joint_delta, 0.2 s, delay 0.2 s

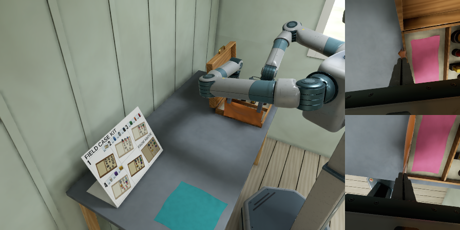R joints 96 11 -116 124 -100 66 -89, 408 -2 137, 0 0 -100, 39 -92 0, 2. L joints 77 25 -89 100 77 -88 98, 586 73 136, -1 0 -100, 39 -92 0, 2. Torso joints 796. Base. Camera -280 1161 1045, 64 -47 -61, -59 -81 0

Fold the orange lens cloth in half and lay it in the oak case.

R500501499499500500498501 L500499500497500501499501 B500501500
